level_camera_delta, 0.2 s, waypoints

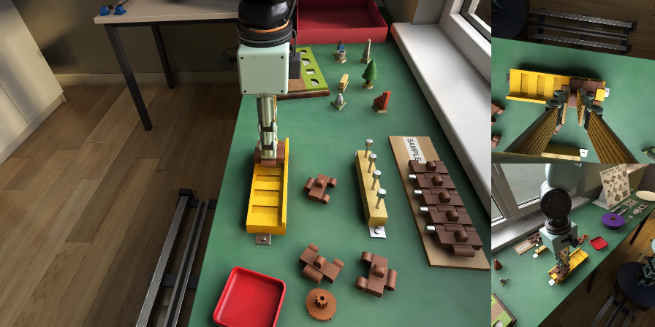R 15 443 507, 0 100 0, 13 0 99, 15. Base. Camera 527, -6 70 71, 100 8 0

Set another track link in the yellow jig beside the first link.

R500508500500501499485 B500500500
